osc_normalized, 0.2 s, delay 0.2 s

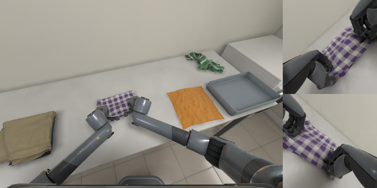R 544 50 821, 3 2 -100, 93 36 4, 0, tips 17 44 121, 24 58 124, 6 57 124, -13 53 121. L 483 214 817, 2 2 -100, -96 -26 -3, 25, tips 16 -26 123, 25 -67 124, 6 -68 124, -14 -67 121. Base. Head 0 52. Camera 124 0 1504, 62 0 -78, 0 -100 0

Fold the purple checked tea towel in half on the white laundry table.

[0.000, 0.000, 0.000, 0.000, 0.000, 0.000, 1.00, 0.000, 0.000, 0.000, 0.000, 0.000, 0.000, 0.000, 0.000, 0.000, 0.000, 0.000, 0.000, 0.000, -0.001, 0.002, 0.000, 0.000, 0.000, 0.64, 0.000, -0.007, -0.003, 0.000, 0.000, 0.000, 0.000, 0.006, 0.000, 0.000, 0.000, 0.000, 0.000, 0.000, 0.000, 0.000, 0.000]
